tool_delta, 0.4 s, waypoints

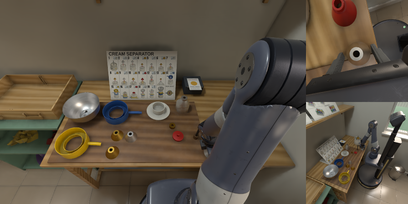R 281 661 273, 31 95 0, 0 0 -100, 74. Base. Head 0 48. Camera 680, 0 74 67, 100 0 0

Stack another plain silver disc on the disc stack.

R499500503500500500500 E500500
